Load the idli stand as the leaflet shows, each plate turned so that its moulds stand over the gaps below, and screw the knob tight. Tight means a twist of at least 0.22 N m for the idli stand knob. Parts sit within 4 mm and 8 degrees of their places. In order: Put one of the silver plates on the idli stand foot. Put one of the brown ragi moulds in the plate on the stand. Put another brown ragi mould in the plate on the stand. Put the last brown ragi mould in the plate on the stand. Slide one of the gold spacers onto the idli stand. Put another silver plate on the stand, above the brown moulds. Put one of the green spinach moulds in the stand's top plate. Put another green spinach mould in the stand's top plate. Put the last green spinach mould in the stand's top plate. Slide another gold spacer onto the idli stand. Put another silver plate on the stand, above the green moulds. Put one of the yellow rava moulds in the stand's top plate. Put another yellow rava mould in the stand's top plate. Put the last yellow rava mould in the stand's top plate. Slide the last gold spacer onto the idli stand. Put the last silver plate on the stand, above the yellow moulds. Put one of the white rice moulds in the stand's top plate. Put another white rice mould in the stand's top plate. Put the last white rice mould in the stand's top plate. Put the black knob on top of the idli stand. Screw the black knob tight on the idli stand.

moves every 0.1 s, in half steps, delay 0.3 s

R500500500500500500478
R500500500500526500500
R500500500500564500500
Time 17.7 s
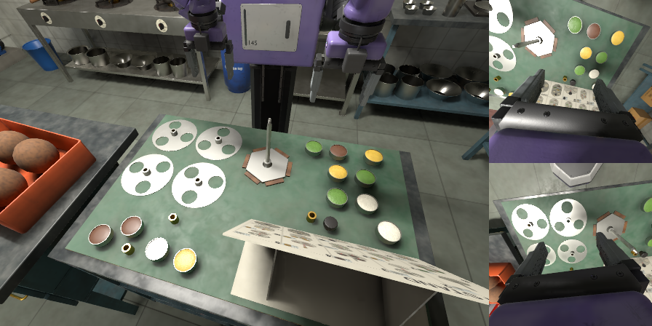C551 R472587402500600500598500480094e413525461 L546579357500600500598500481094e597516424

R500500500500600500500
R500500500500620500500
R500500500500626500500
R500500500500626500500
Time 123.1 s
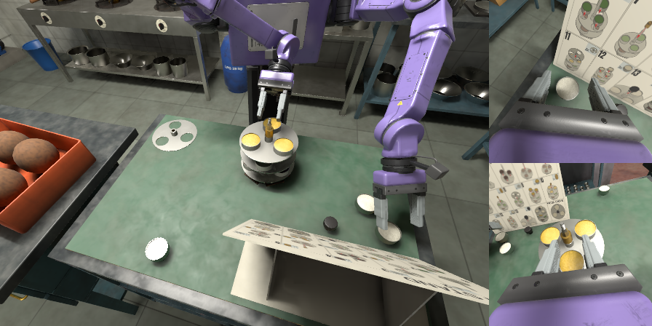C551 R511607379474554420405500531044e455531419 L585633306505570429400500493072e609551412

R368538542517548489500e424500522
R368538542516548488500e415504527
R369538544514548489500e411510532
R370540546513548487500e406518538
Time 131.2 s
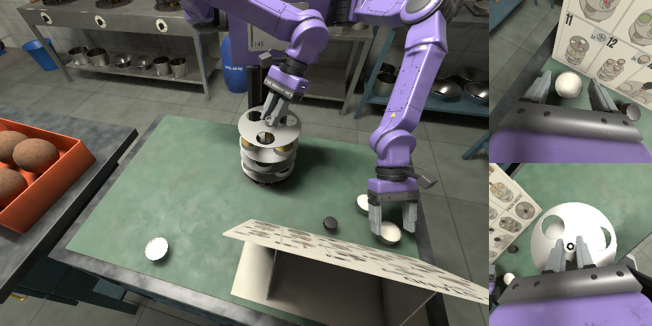C551 R510604369461586468436500577023e459531419 L584643306504571430400500494072e608556410

R500500500
hold
hold
R500500500500500500522 L500500500500500500460
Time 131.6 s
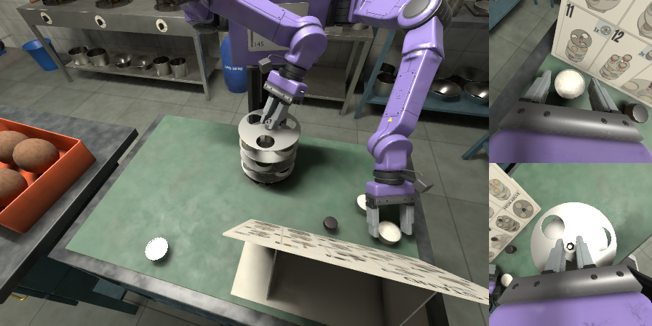C551 R510606369461586468436500577023e458533418 L584645306505571430400500494072e607558409

L500500500500500500460
L500500500500500500460
hold
hold
L498498501500500500490
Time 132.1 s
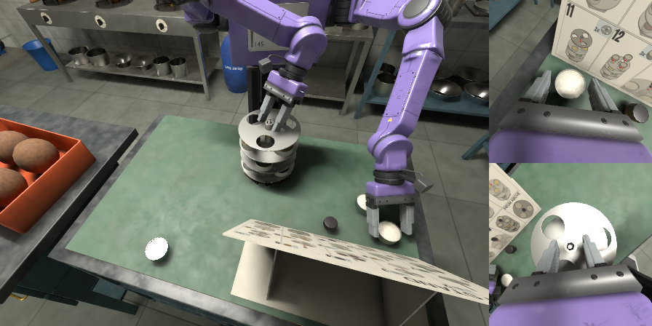C551 R510606368461586468436500577045e458533418 L584645306505571430400500494072e607558409

R499492498 L497490502500500500490
R496478498500498500500 L495476503500500500490
R483466487498494501500 L483456511500506500500
R462464469496486505500 L463436521500514500500
R437476448494480506500 L440424535500522500500
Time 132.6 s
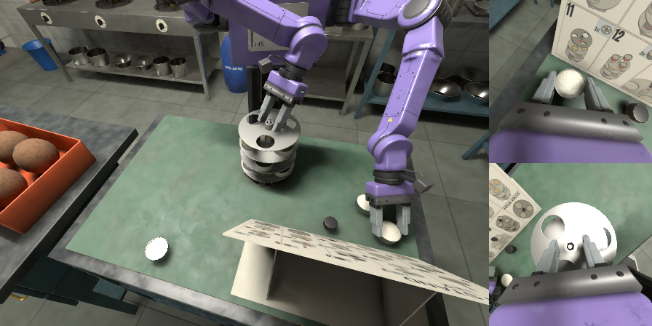C551 R510606368461586468436500577045e458533418 L584645306505571430400500494054e607558409

R414494431494478506500e427526496 L418420546500526500500e514440527
R402512419494478506500e419540494 L405422555500530500500e511440526
R398522415494476506500e417548495 L395422558500530500500e505444527
R399528414493476507526e423552498 L394422561500530500500e500444526
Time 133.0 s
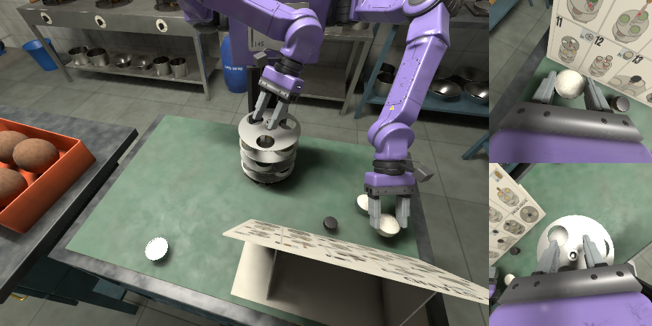C551 R506601364462585464431500573045e454531419 L579636309500571429400500500054e609551411

R400532416492476505500e427554501 L397422565500530500500
R403536417492476505500e433556502 L399420568500530500500
R404540414492476505500e440558502 L400420570500530500500
R405542413492476505500 L398424571500530500500
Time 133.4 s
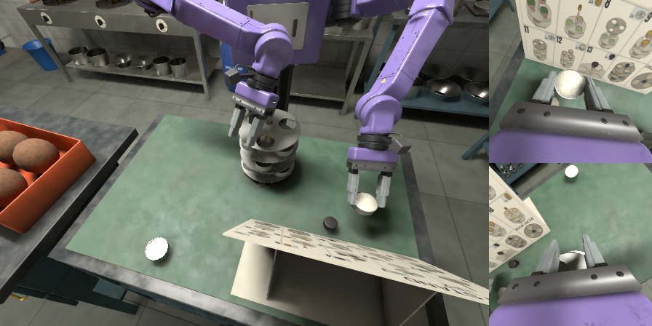C551 R490604350464583456422500563045e440539418 L563623318489571430401500516054e610541416

R408544413490476504500 L396430572500532500500
R408544413490476504500 L393438574501532502500
R408544413489476505500 L391444578501532502500e483474515
R408542413489476505500 L389448579500530500500e480478510
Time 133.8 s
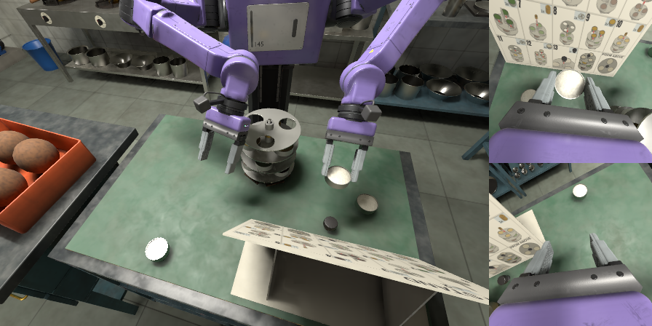C551 R474610335468580449415500552071e430548418 L546610329477570433405501533054e609533421

R408542413490476504500 L387452580500530500500
R408542413489476502500 L392456577500530500500
R408544413489476502500e494554494 L401468571500528500500
R414544419489478502500e502554492 L418482558500524500500
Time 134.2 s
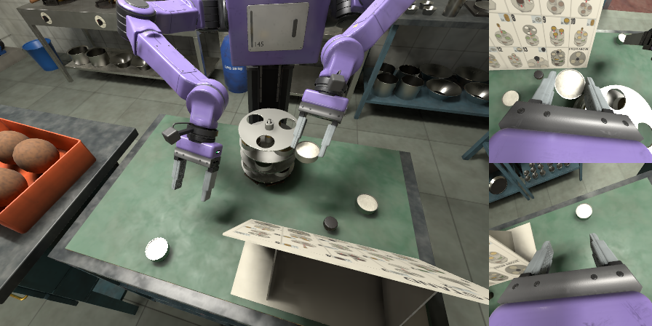C551 R459618320474576441408500540071e425556418 L528601341466570438413500549054e606528424

R425546429489478502500e507556489 L441502542501518502500
R443546443491482501500 L465512524501512502500
R464542461494488501500 L486512511
R482532478
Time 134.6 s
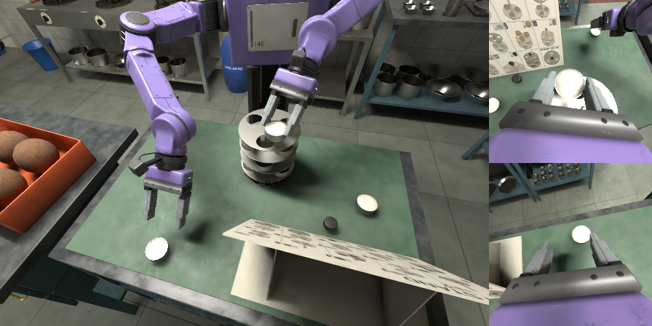C551 R444625306481573435404500528071e423564417 L511595352457571444422501562054e601525424

hold
hold
hold
hold
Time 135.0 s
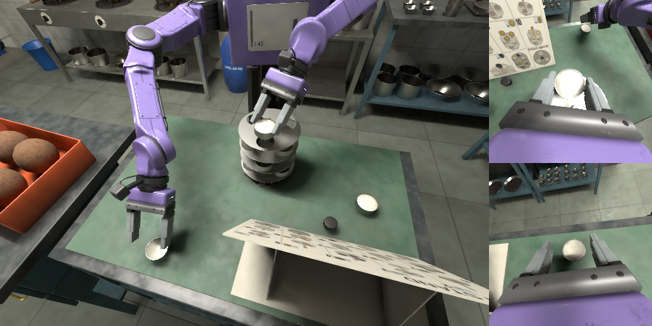C551 R436632298486571431402500520071e426571415 L506596355453571447425500566054e599525423

hold
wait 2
L501518502
L501536502
L499548503
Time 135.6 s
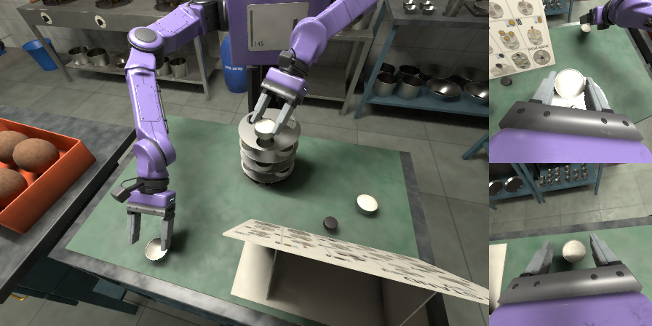C551 R436633298486571431402500520071e426572415 L506596355453571447425500566054e599525423

L498544501
L500534500
L500524500
hold
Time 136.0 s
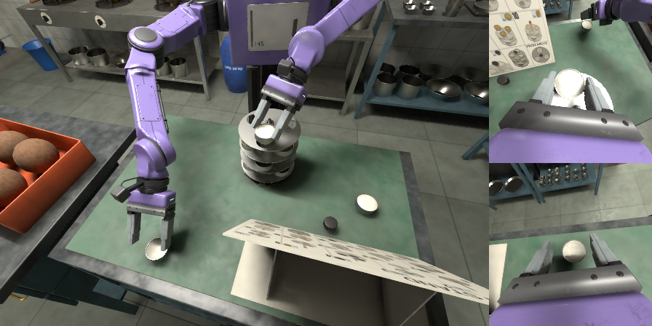C551 R436633298486571431402500520071e426572415 L506602355453571447425500566054e598526422

R500500500 L501506502500500500518
Le503506498
hold
hold
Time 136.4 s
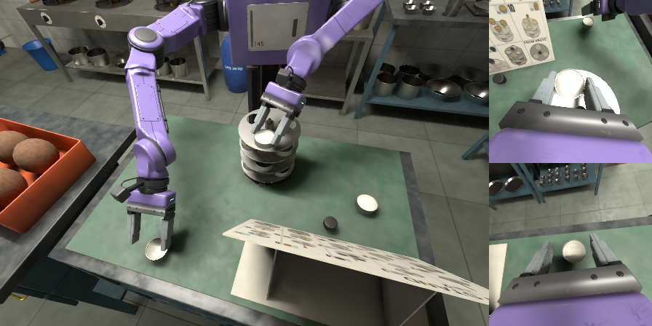C551 R436633298486571431402500520071e426572415 L506606355453570447425500566059e596527421

L502496499
L502484499500498500500
L507466500500496500500
L525444499500488500500
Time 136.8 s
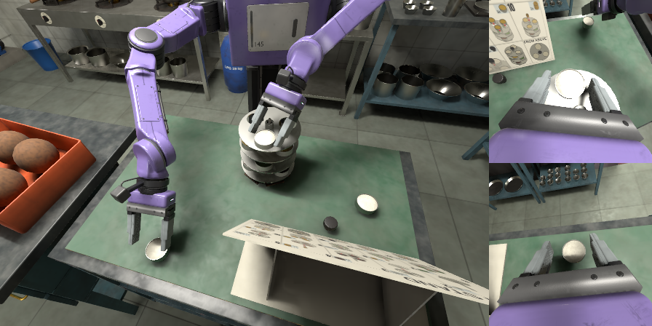C551 R436633297486571431402500520071e426572415 L506606355453571447425500566072e597528421

L549434495500478500500
L583450486500470500500e542468540
L608480477500466500500e547478537
L624516465502464499500e547494522
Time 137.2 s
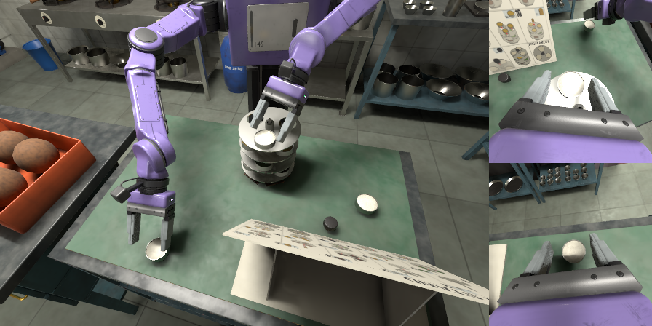C551 R436633297486571431402500520071e426572415 L509600355455571445423500563072e598525423

L624542458502464499500e538504512
L622558454502464499500e533514500
L617564453499466498500e531522493
L616566451499466498500e529528486
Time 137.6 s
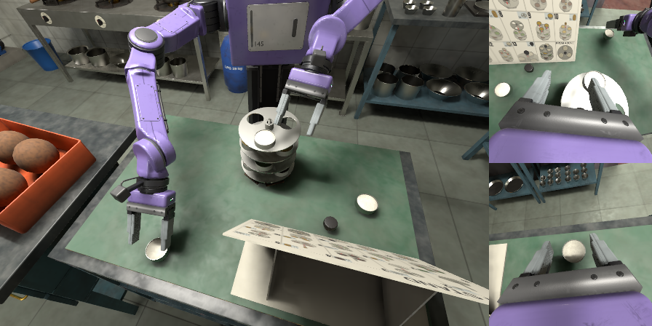C551 R436633298486571430402500520071e426572415 L526597352466571438412500547072e605521429

L614568448499466498500e528534480
L610570443500466500500e523540476
L607572440500466500500e520544471
L606572439500466500500e514548470
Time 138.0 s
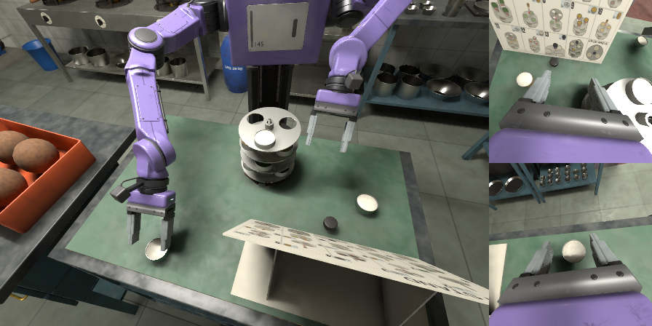C551 R436633298486571430402500520071e426572415 L546607344480571432404500529072e611524429

L602572441500466500500e510550468
L592572447499468498500e506552468
L577570457499470498500
L554560469
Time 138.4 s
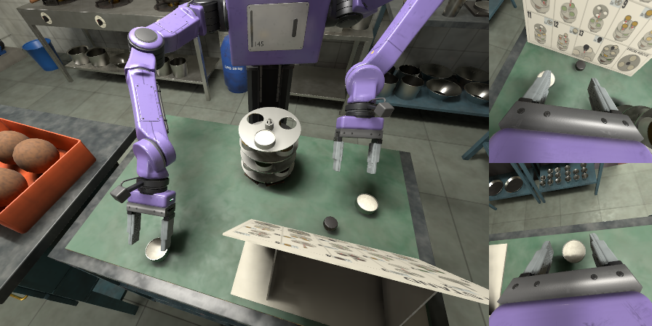C551 R436633297486571430402500520071e426572415 L564619334493571430400500510072e614531425

L533546482500488500500
L514528492
hold
hold
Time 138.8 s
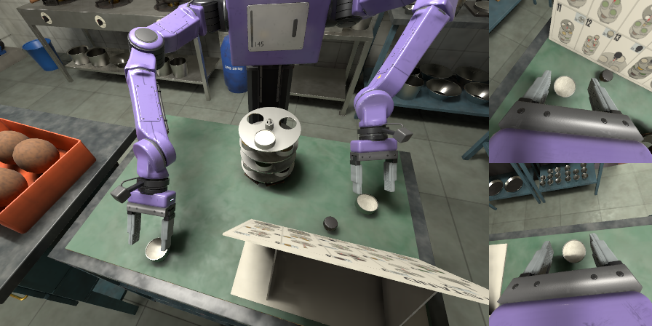C551 R436633297486571431402500520071e426572415 L577631328504571430400500495072e615540419

hold
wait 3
L500522500
L500546500497500499500
L500562500
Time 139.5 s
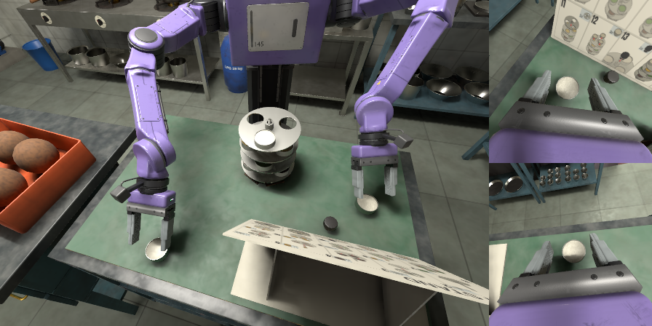C551 R436633297486571431402500520071e426572415 L578633327505571430400500493072e615542418

L500558500
L500542500
L501526502
L499514503
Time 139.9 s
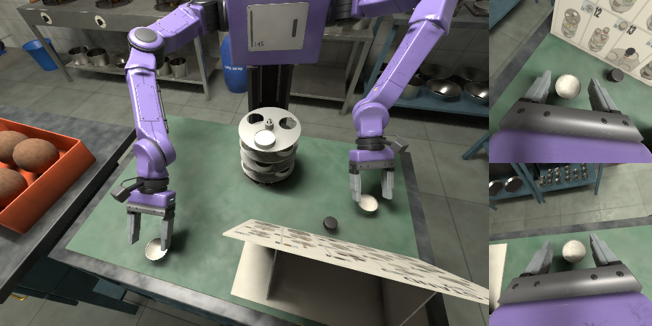C551 R436633298486571430402500520071e426572415 L577639327505570429400500493072e614546416

hold
L500502500
hold
L500500500500500500460
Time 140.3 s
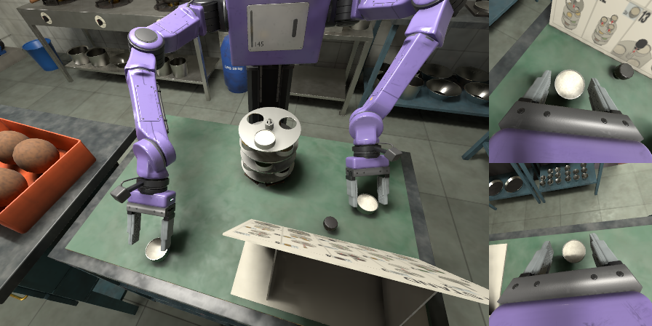C551 R436633297486571431402500520071e426572415 L578645327505570429400500493072e614550414

L500500500500500500460
L500500500500500500460
L500500500500500500490
L500498500500500500490
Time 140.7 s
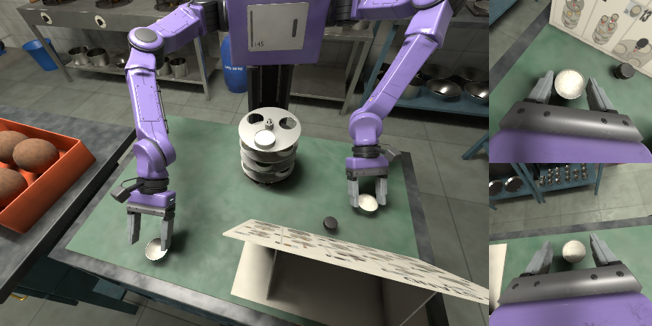C551 R436633297486571431402500520071e426572415 L578645327505570429400500493055e614550414

L499486503500500500490e506492506
L494468506e507480512
L483444518500506500500e513464520
L470426531500514500500
L454416547500526500500
L440412559500534500500
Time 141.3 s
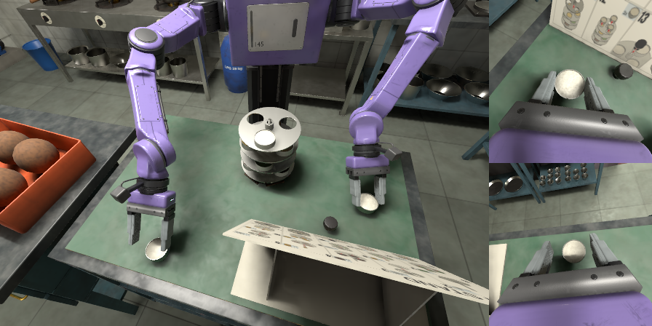C551 R436633297486571431402500520071e426572415 L577643327505570429400500493055e615549415

L434410567500538500500
L429410571502540499500e515434554
L428412573502540499500e509436556
L426416574501542502500e500436557
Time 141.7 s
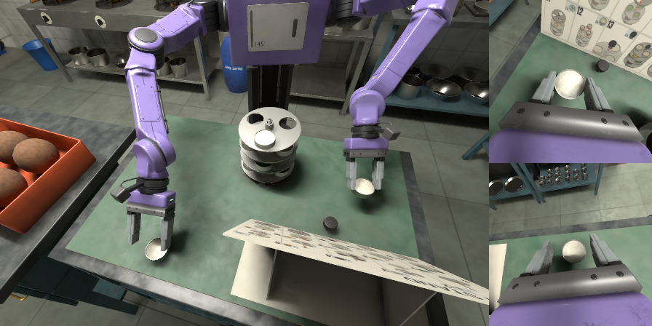C551 R436633297486571431402500520071e426572415 L571631334497570429400500505055e617540421

L423420577501540502500e491436557
L418424577501542502500e483436556
L415428579500540500500e475438554
L413432580500542500500e466440554
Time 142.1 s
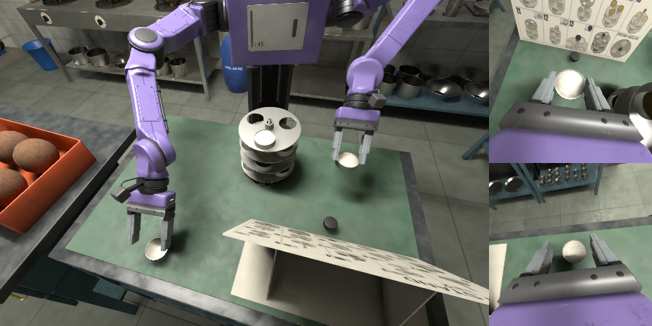C551 R436633297486571431402500520071e426572415 L559616345481570431404501527055e619529430

L408436579500542500500e477458543
L405440574500540500500e494482525
L404452565500532500500
L413468554500522500500
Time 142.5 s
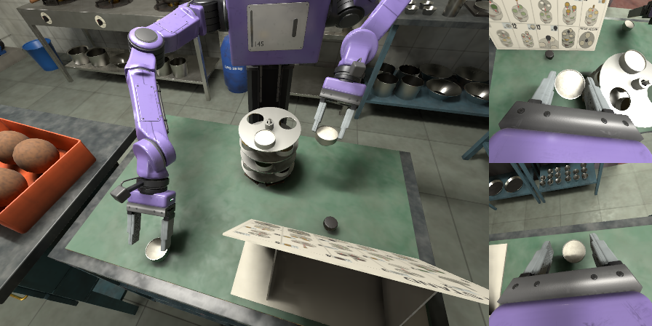C551 R436633297486571431402500520071e427572415 L545604358466570438413500549055e615518439

L433490540
L452506525
L473510514
hold
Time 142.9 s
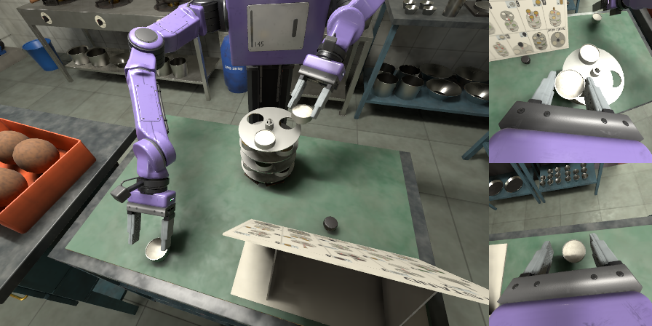C551 R436633297486571431402500520071e426572415 L529595368455570445424501564055e612515442

hold
hold
hold
hold
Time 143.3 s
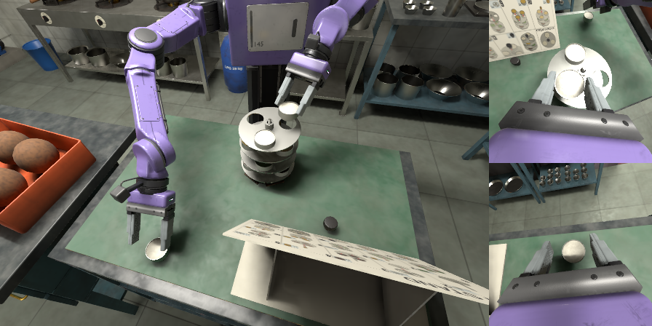C551 R436633297486571431402500520071e426572415 L523596372453570446425501566055e607513442

hold
hold
L503518501
R500502500 L503534501503500501500
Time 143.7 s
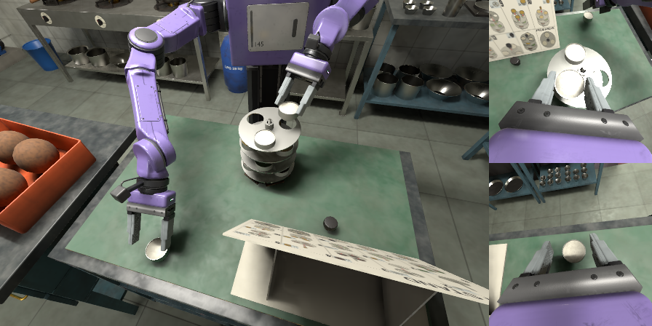C551 R436633297486571431402500520071e426572415 L523596372453570446425500566055e607513442

R498524501 L503546501
R498546501 L501540502
R498560501 L501532502
R498558501 L501522502
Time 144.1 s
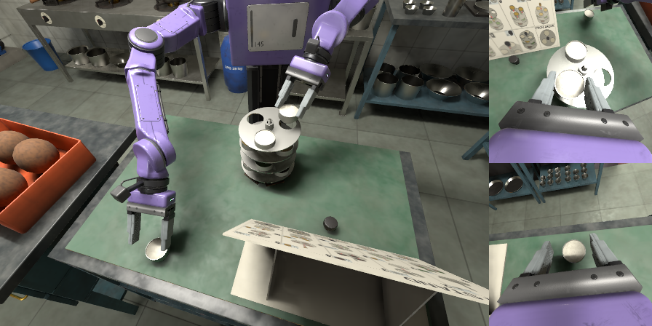C551 R436633298486571430402500520071e426572415 L523599372453571447425500566055e606513441

R499544503 L500514500
R499528503 L501508502
hold
R500504500 L501502502
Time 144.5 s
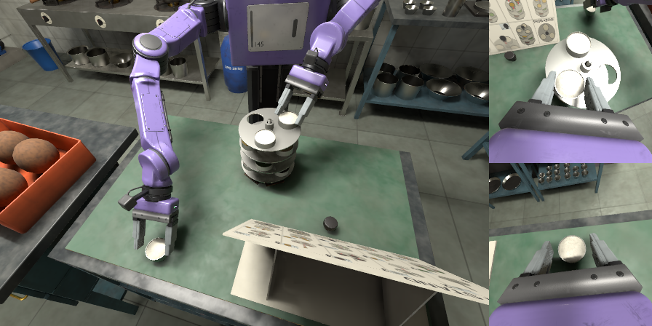C551 R436643298486571431402500520071e428576414 L523605372453571447425499566055e607517436

hold
hold
hold
R500500500500500500460 L500502500500500500517
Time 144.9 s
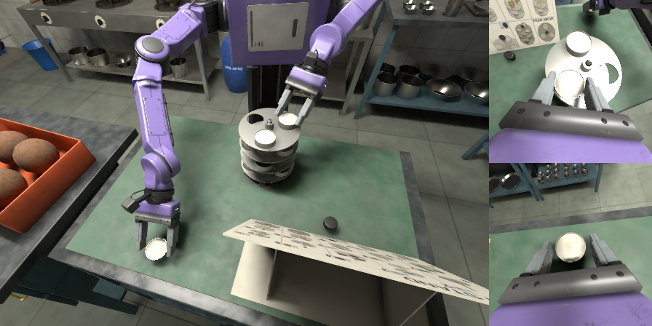C551 R436645298486571430402500520071e429577414 L523605372453571447425499566055e608518435

R500500500500500500460
R500500500500500500460
R500500500500500500490
R501498502500498500490 L500496500
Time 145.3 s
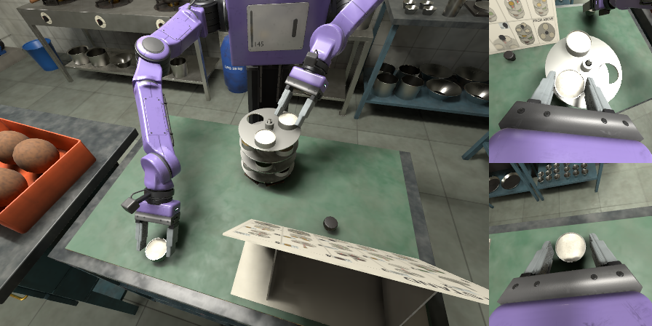C551 R436645298486571430402500520056e429577413 L523605372453571447425499566070e609518435

R504486502500498500490 L502482499
R510468508500494500500 L503466493500498500500
R524446523500486500500e457468525 L516450476501492497500e486468537
R539432544500476500500 L530442453502486496500e503486524
R559428564500468500500 L548456423506478494500
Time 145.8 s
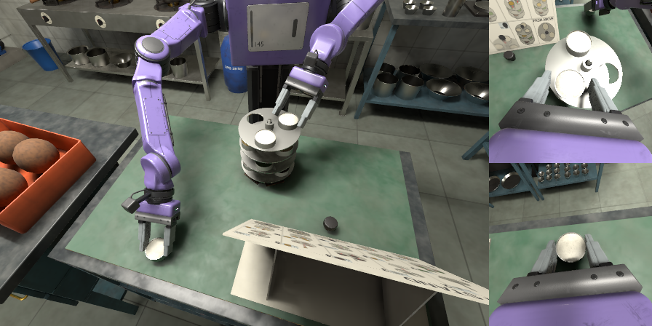C551 R436645298487571431402500519054e429577414 L523605372453571447425499566072e608518435

R575430578500464500500 L561480398508474495500
R585434586500462500500 L562520384508470495500
R589436590500462500500 L553550382508468495484
R589434593502460499500e447474559 L543574388508468495500
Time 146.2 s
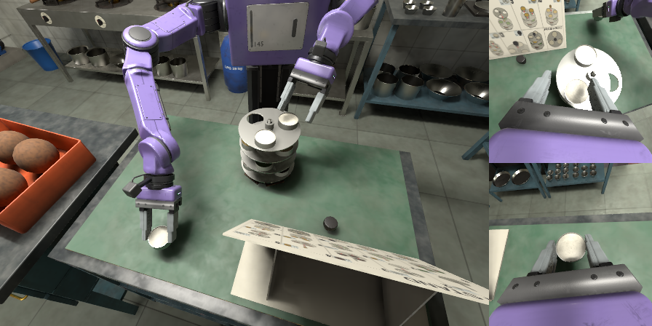C551 R441635304494570429400500508054e420571419 L527597365458572445421500561072e608514440

R587434594502460499500 L538582391508468495500
R586432592502460499500 L536588392508468495500
R588430591502460499500 L536590392508468495500
R588430591502460499500 L538592394507468496500
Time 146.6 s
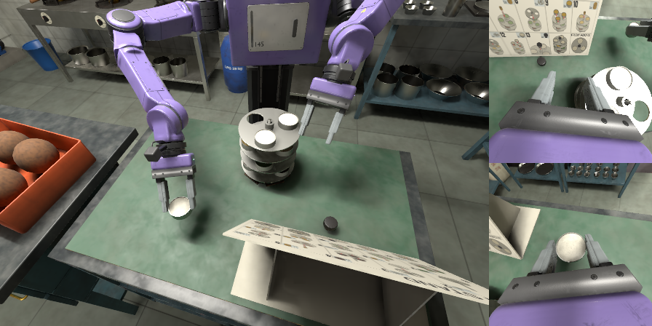C551 R455624319509570429401499487054e410564428 L537602346470576443411499546056e605520431

R586430592500460500500 L535590398507470496500
R586430592500460500500 L530586408505478497500
R587430594500460500500e485488528 L523582424502486499500
R589436598502460499500e487490525 L517568447
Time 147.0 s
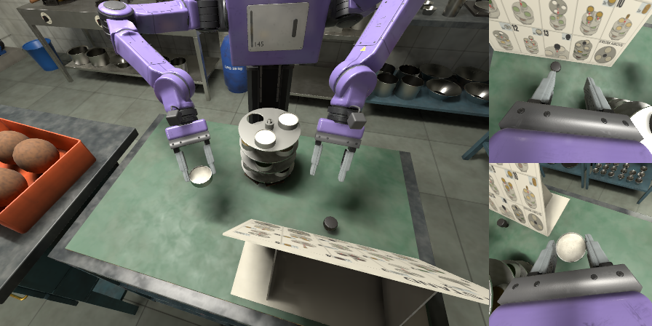C551 R469613334525570433406500465055e404560436 L544617328482580443404499529056e597531418

R588444603502462499500e491494520 L510554468
R588452607502460499500 L505530485
R585460610500462500500
R581472603500468500500
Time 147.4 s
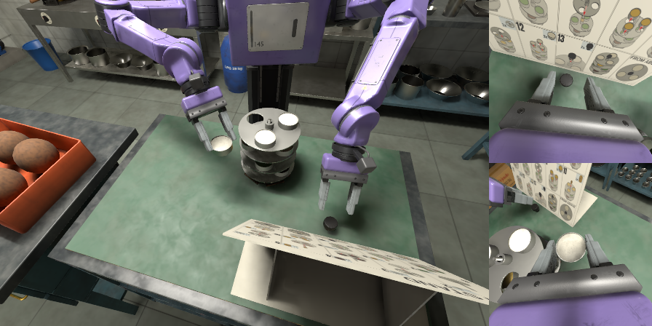C551 R482602350539570440416500445054e401558441 L549631315489582444402500519056e592546410

R572486592500476500500 L498502501500500500500
R554502568502486499500
R535514544502492499500
R518514522
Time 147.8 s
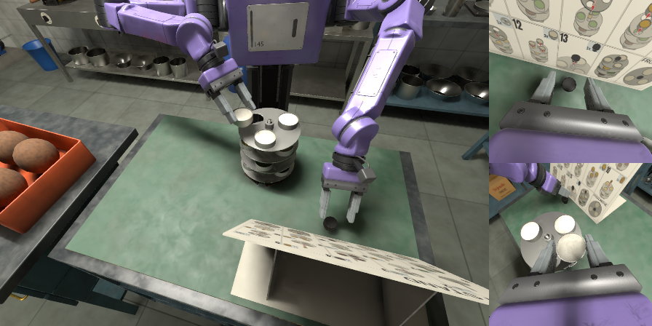C551 R496595368550570450430499429054e399556444 L549635313489582443402500519056e592549408

R506510510
L500498500
hold
hold
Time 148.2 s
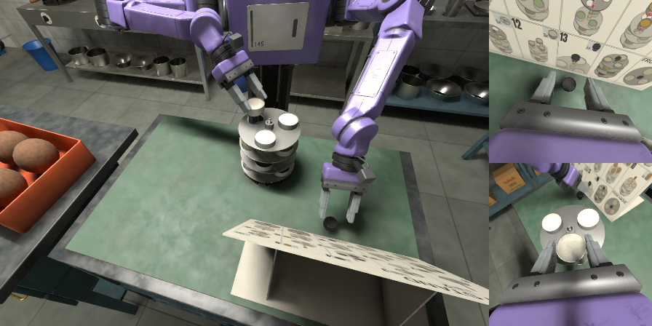C551 R503596377553570453434500425054e400555444 L549635313489582444402500519056e591549408

hold
hold
R500516500
R501532502 L500504500
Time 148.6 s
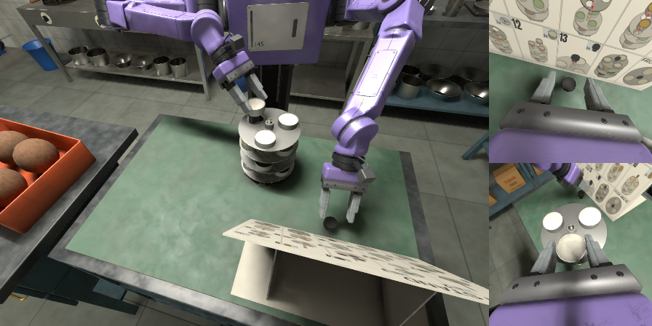C551 R503596378554570453434500425054e400555444 L549635313489582444402500519056e591549408

R501544502 L500526500
R501540502 L500550500
R500532500 L501562502
R500522500 L500558500
R500514500 L503542501
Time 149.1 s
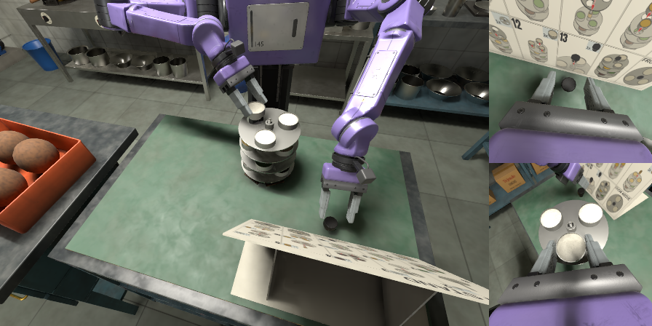C551 R503600378554570453434500425054e400556443 L549636313489582444402500519056e591550408

R501508502 L501528502
L500512500
hold
hold
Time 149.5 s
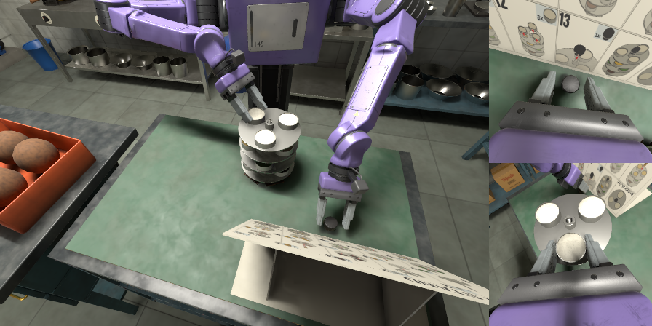C551 R503605378554570453434500425054e400558443 L549645313489582444402500519056e589555406

hold
R500502500501500502517 L500500500500500500460
L500500500500500500460
L500500500500500500462
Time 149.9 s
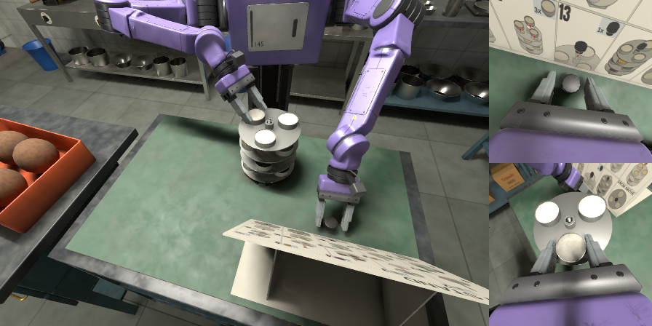C551 R503605378554570453434500425054e400558443 L549647313489582444402500519056e588556406

hold
R497490499500502500500 L499492503
R496476498500504500500 L499476506
R490460492501510502500 L495452515e514462510
R483448487505520504500e507476500 L487426529
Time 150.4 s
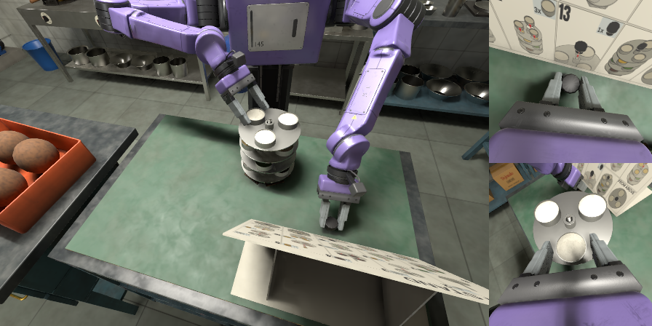C551 R503606378553571454434500425071e400558442 L549647313489582444402500519034e588556406

R468444475507532507500e510474496 L477406550
R451444460511540510500e513468494 L467396568
R438448449511544510500 L461392581
R428450441513546509500 L458392588
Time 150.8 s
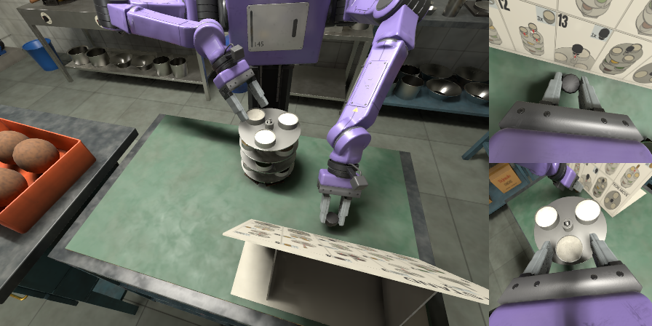C551 R502601377550572452431500428071e400555443 L549641315489582443402500519034e590551408

R425452441514546508500 L457392590
R424454439514546508500 L456394591
R422456440514546508500 L452398593
R421458438513548506500 L444408599
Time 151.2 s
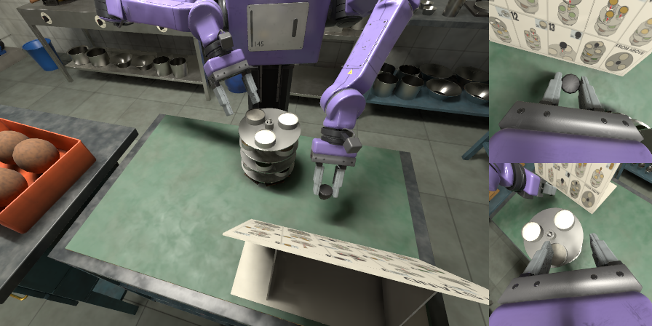C551 R493592369534577446416500446071e402550443 L542623327489581443402500519034e589533416

R421458438514548503500 L438418605
R422460440514548503500 L431428609
R422458440515546502500 L430432610
R425460441515546502500e539474471 L428436611
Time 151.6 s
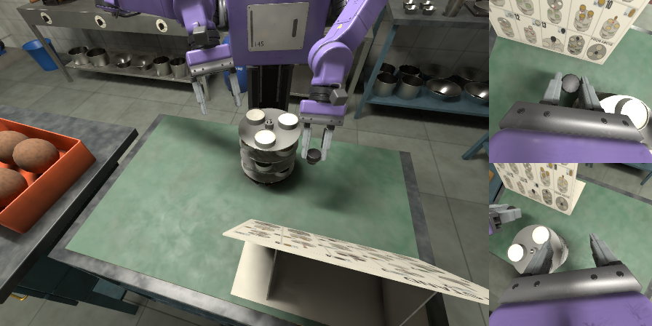C551 R480584358517583446404500470071e406544441 L534606342489581443402500519034e588519428

R429460443514544500500 L432442606
R435464449512540500500 L440454596e487476548
R445468457509532499500 L452472577e497488525
R456474464506520501500 L467488553e503498508
